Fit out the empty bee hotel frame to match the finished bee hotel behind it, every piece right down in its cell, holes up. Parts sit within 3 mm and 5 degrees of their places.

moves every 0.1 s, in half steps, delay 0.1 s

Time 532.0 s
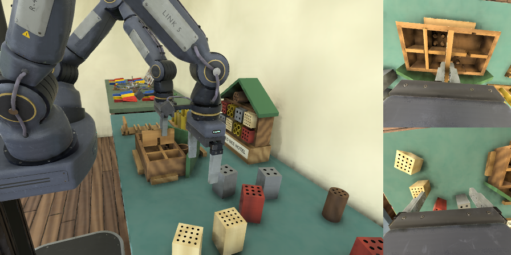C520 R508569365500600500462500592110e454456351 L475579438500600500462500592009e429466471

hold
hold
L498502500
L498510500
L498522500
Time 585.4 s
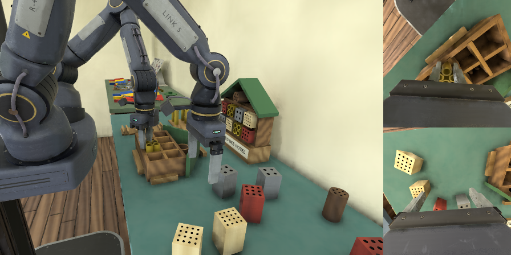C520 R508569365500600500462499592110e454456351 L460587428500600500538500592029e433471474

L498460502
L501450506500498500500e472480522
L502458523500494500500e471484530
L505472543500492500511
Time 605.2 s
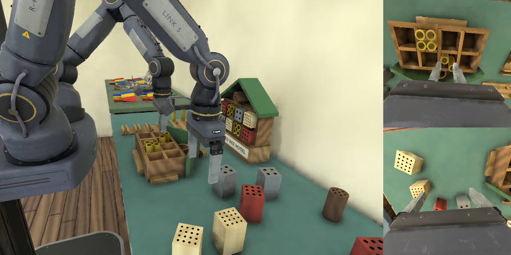C520 R508569365500600500462499592110e454456351 L473576445501600500464500593029e426467481

L499498593500518500500
L500502611500524500500
L500500624500526500500
L500500626502526500500
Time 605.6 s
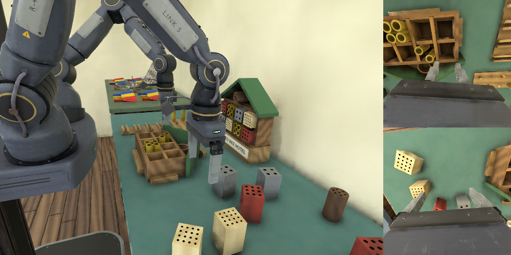C520 R508569365500600500462499592110e454456351 L473575467501600500479501598040e420467493

L502502626502526500500
L502502626500526500500
L502500626500528500500e469524554
L500500624502528500500e474528550
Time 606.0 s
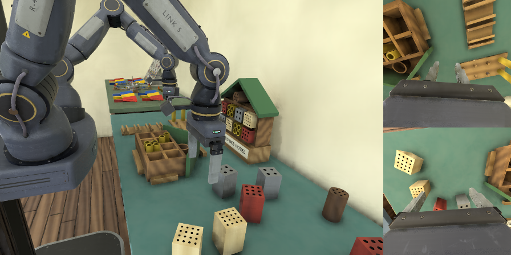C520 R508569365500600500462499592110e454456351 L474575495500600499498501600040e412470506

L500502628502526500500
L502502626500526498500
L502502626500528498500
L502502616502526500500
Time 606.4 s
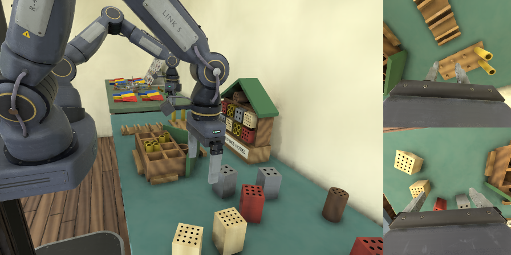C520 R508569365500600500462500592110e454456351 L475575523500600499519501598040e407477516

L499502605502522500500
L500500587502518500500
L500502561502514500500
L500506538502510500500
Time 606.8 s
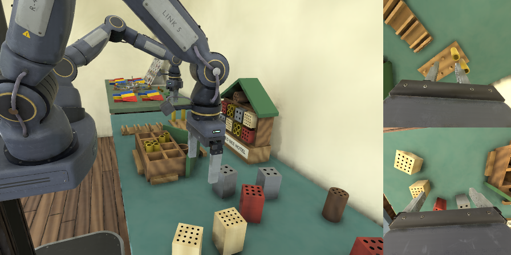C520 R508569365500600500462500592110e454456351 L475575544500600500535500594040e407485522

L498510524
L498508514500502498500
L499504506
hold
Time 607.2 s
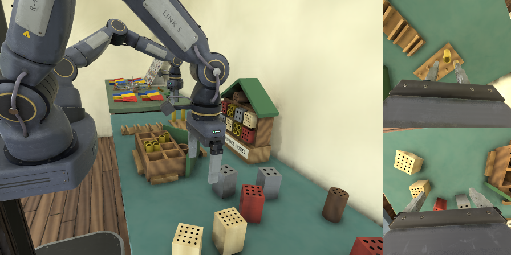C520 R508569365500600500462500592110e454456351 L475576550500600500538500593040e407489524

hold
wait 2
L498506498
L498512498
L498524498
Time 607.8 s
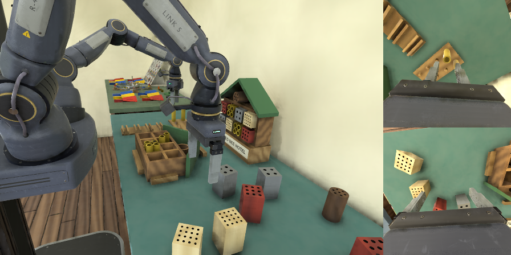C520 R508569365500600500462500592110e454456351 L476577549500600500538500593040e407489524

L500534498
L500538498
L498536500502502500500
L498528500
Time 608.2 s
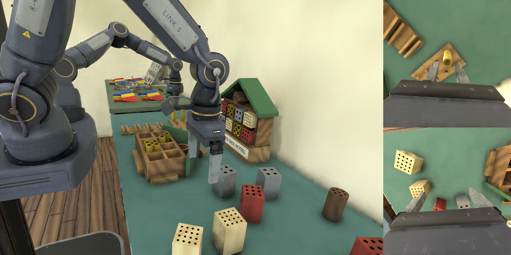C520 R508569365500600500462500592110e454456351 L476583549500600500538500593040e409492525

L500516498500500500476
hold
L498502498
hold
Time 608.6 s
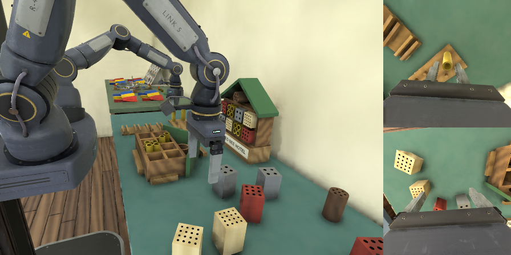C520 R508569365500600500462500592110e454456351 L476587549500600500538500592040e410494526

hold
hold
hold
hold
hold
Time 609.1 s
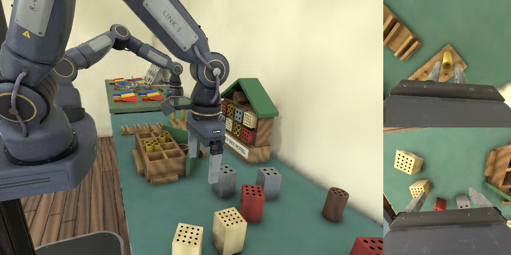C520 R508569365500600500462500592110e454456351 L476587549500600500538500592025e410494526

hold
L498500500
L498490500
L498476500500500500490e492494501
L498454498
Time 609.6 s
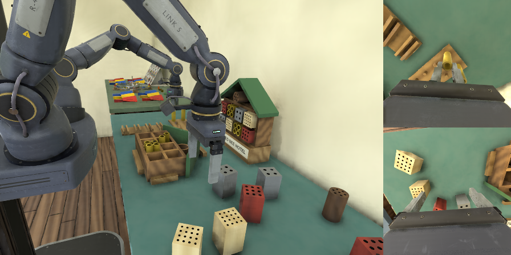C520 R508569365500600500462500592110e454456351 L476587549500600500538500592023e410493525

L498434498
L501422484
L501418468
L499430441
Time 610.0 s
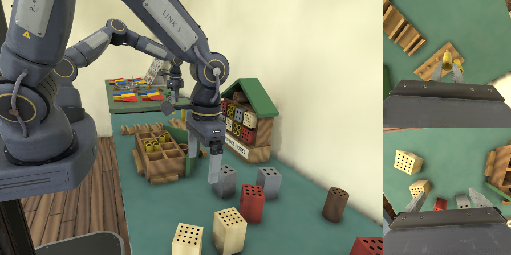C520 R508569365500600500462500592110e453456351 L476573548500600500538500592023e407487523

L501450417
L505472395
L506488377
L504498373e506472473
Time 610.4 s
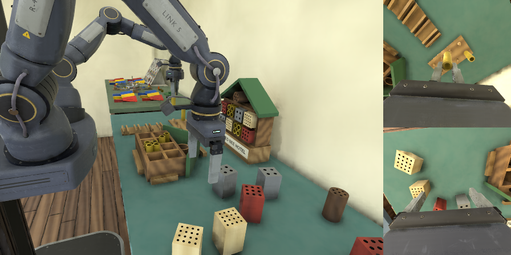C520 R508569365500600500462500592110e453456351 L477561530500600501538499592023e404476517

L504500373e510478473
L504502373e519482469
L505500369e524484465
L505500371
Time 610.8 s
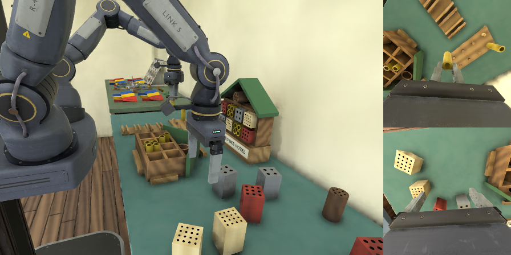C520 R508569365500600500462500592110e454456351 L478561502500600501538499592023e407471510

L505502371
L504502373
L504500375
L503502379
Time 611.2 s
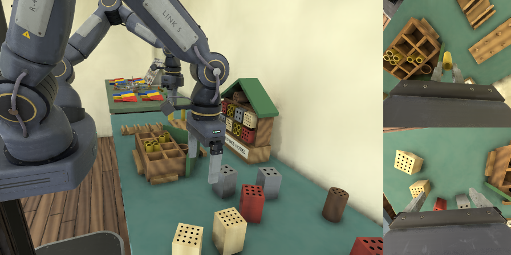C520 R508569365500600500462500592110e454456351 L479561474500600501538499592023e414468501

L504502389
L503508409e536508465
L500512435
L501518458
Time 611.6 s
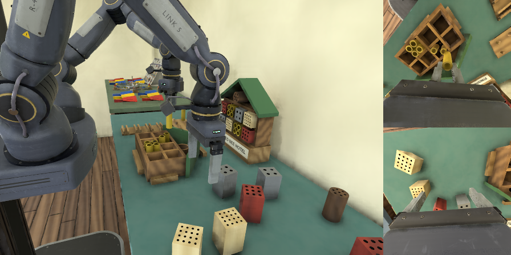C520 R508569365500600500462500592110e454456351 L480562451500600501538499592023e423468491

L500520474
L498514488
L497506493
hold
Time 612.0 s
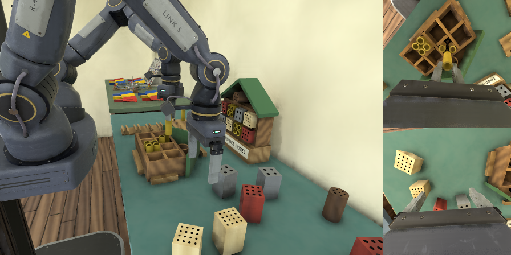C520 R508569365500600500462500592110e454456351 L480565444500600500538500592023e427470487

hold
hold
L498502500
L500506500
L500508500
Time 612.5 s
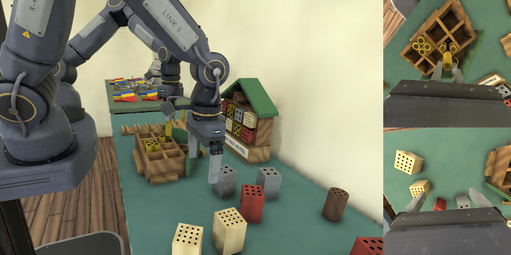C520 R508569365500600500462500592110e454456351 L480565443500600500538500592023e427470487

L498510500
L498512502
L496512501
L496512501
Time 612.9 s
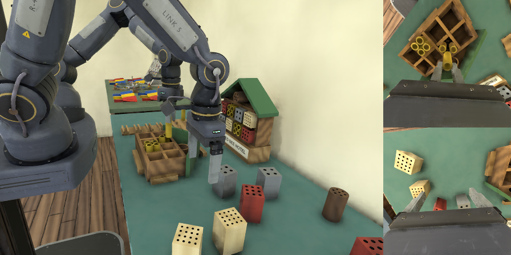C520 R508569365500600500462500592110e454456351 L481567444500600500538500592023e428471487

L496512501
L496514501
L496514501
L498512500
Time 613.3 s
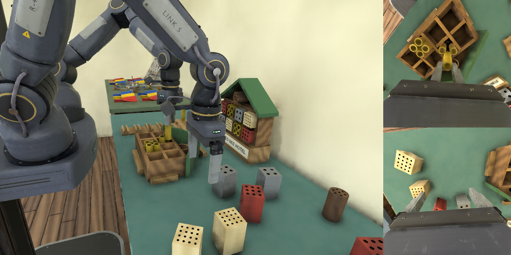C520 R508569365500600500462500592110e454456351 L480570444500600500539500592023e429472487

L498510500
L498510500
L498512500
L498512500
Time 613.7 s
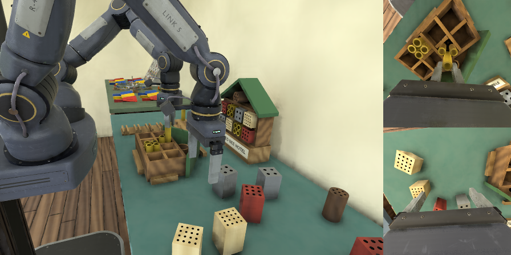C520 R508569365500600500462500592110e454456351 L480572444500600500538500592023e429472487

L498508500
hold
hold
L498510500
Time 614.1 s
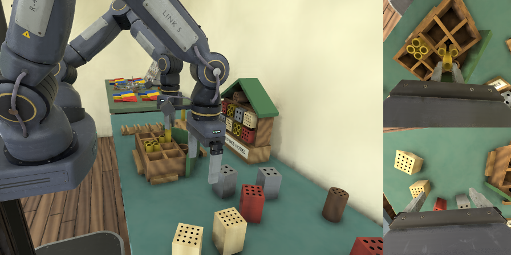C520 R508569365500600500462500592110e454456351 L480574444500600500538500592023e430473487

L498522500
L498540500
L500552500
L498548500
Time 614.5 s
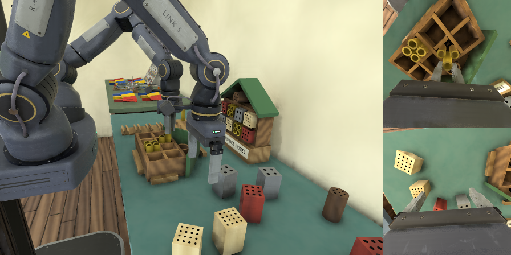C520 R508569365500600500462500592110e454456351 L480580444500600500539500592023e432475486

L498538500
L498524498
L500512500500500500514
L500504500500500500506
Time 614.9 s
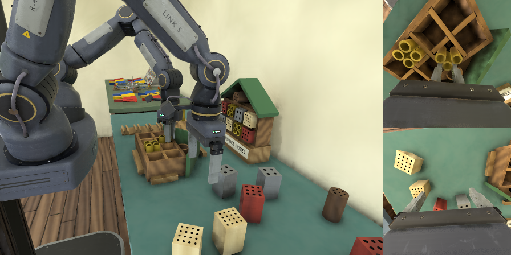C520 R508569365500600500462500592110e454456351 L480587444500600500539500592023e436479485

hold
hold
hold
hold
L498498502
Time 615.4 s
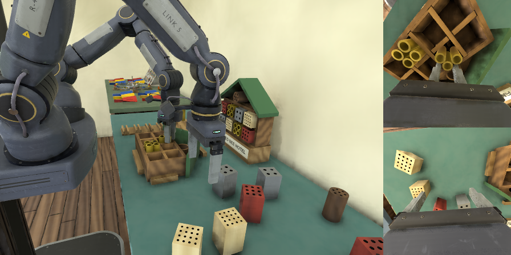C520 R508569365500600500462500592110e454456351 L480587444500600500539500592029e436479485

L498490502
L498476500
L498458502e482484511
L497448506
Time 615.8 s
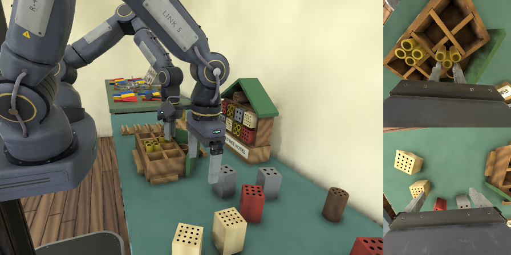C520 R508569365500600500462499592110e454456351 L480583444500600500539500592029e435478485

L498458524
L501476547500500500511
L504490578
L504498600
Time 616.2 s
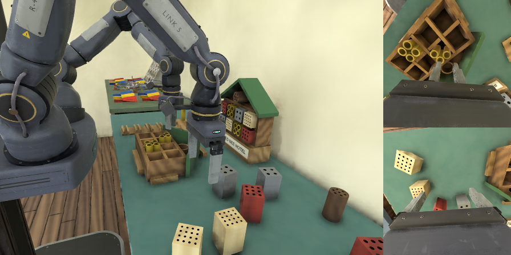C520 R508569365500600500462499592110e454456351 L481575451500600500539500592029e429474490

L505500620
L504502626
L505502631e464514557
L505502631e467518553
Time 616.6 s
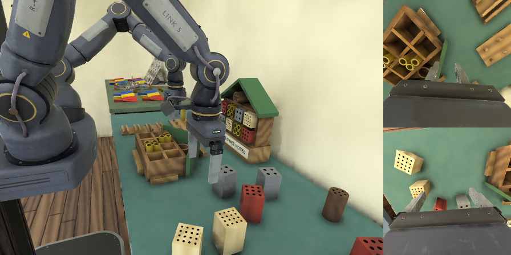C520 R508569365500600500462499592110e454456351 L482575477500600500539500592040e422475501

L505502632e470520546
L504500628e475522541
L506500629
L505502631
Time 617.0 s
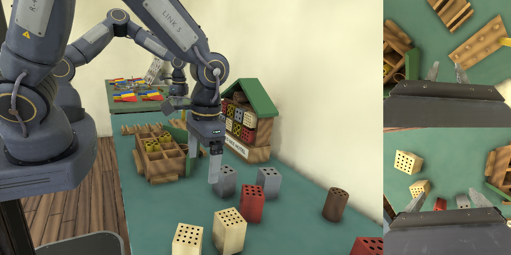C520 R508569365500600500462499592110e454456351 L484575507500600500539500592040e415479512

L505502631
L505502631
L506502627
L504502616
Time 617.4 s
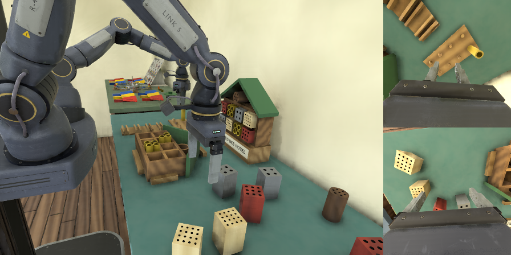C520 R508569365500600500462500592110e454456351 L486575535499600500539501592040e414487519

L503502594
L503502571
L501506543
L500510526
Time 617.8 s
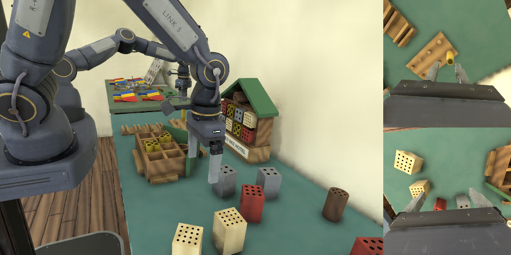C520 R508569365500600500462500592110e454456351 L487575555500600500539501592040e418498523

L500508514
hold
hold
L500500500
hold
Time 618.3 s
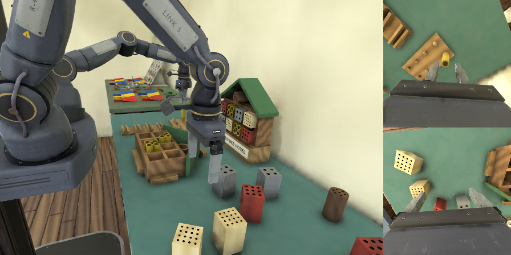C520 R508569365500600500462500592110e454456351 L487577557500600500539500592040e419501523

hold
L497510493500498498500
L496522487
L495538491
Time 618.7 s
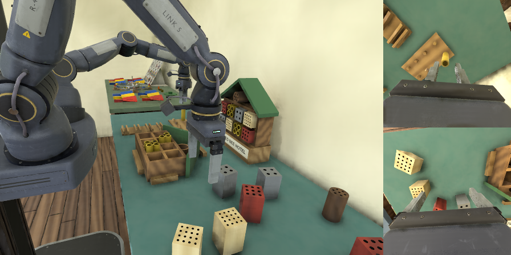C520 R508569365500600500462500592110e454456351 L487577557500600500538500592040e419501523

L498546498
L498540500e503526509
L498526500500500500476
L498514498
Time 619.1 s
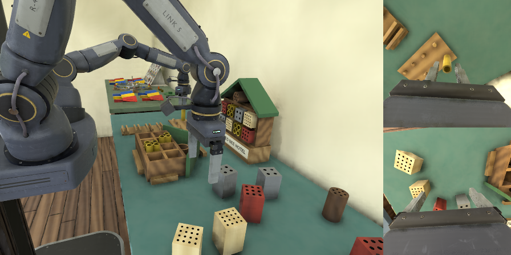C520 R508569365500600500462500592110e454456351 L487586556500600500538500593040e419504524

hold
hold
hold
hold
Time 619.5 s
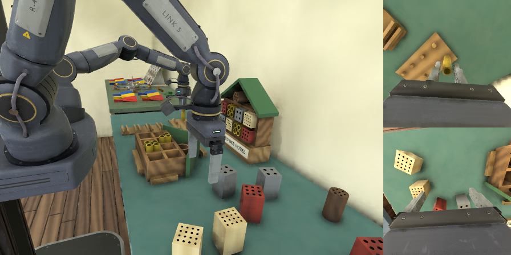C520 R508569365500600500462500592110e453456351 L487588556500600500538500593024e419505525

L498498500
L498490500
L498476500
L498452498500500500490
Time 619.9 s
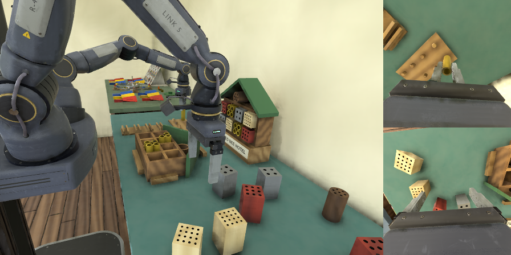C520 R508569365500600500462500592110e453456351 L487587556500600500538500593023e419505524

L499432496
L497418483
L492418464
L488430437
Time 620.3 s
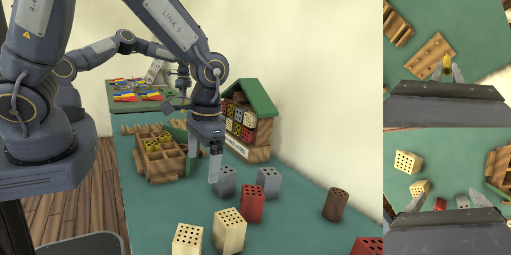C520 R508569365500600500462500592110e453456351 L487573555500600500538500593023e417497523

L486450413
L481472390
L477490377e469444479
L478498371
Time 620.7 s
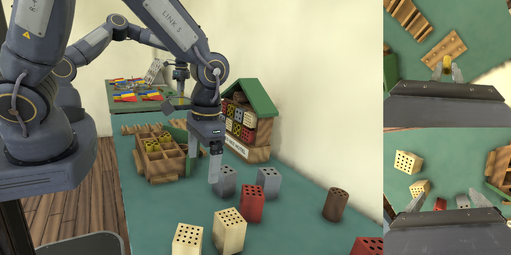C520 R508569365500600500462500592110e454456351 L484561537500600501538499593023e410482518

L478500371
L479500369
L478500371
L478502373
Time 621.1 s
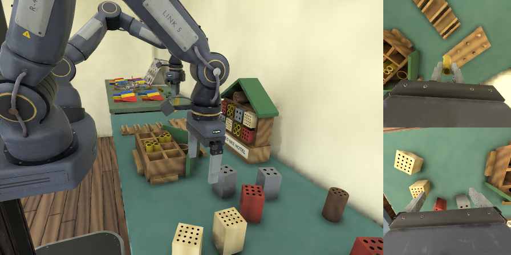C520 R508569365500600500462500592110e454456351 L479561508500600501538499593023e407472511

L478500373
L478500371e513484468
L478500375e519488469
L479502377
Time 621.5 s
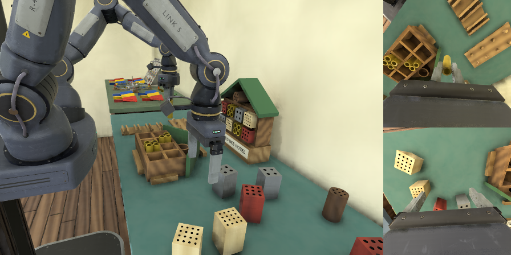C520 R508569365500600500462500592110e454456351 L474561480500600501538499593023e409466503

L482502386
L484506408
L487512431
L491518456
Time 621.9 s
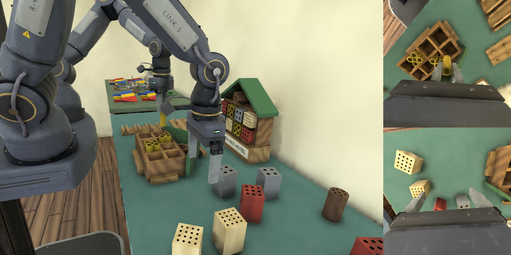C520 R508569365500600500462500592110e454456351 L470561455500600501538499593023e415464495

L494520473
L496514487
L497506493
L498502498
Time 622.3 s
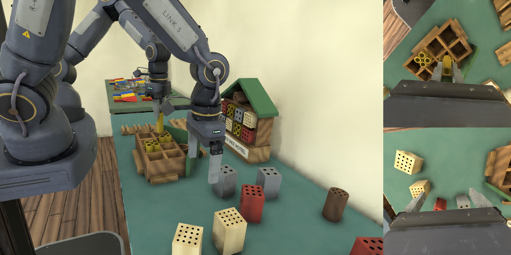C520 R508569365500600500462500592110e454456351 L469565449500600500538500593023e418465492

hold
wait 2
L496502501
L496506501
L496510501
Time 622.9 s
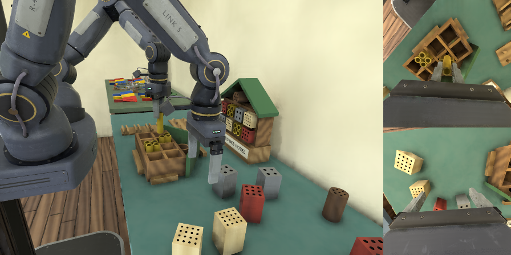C520 R508569365500600500462500592110e454456351 L469565448500600500538500593023e418465492

L496512501
L498512502
L500512500
L500512498
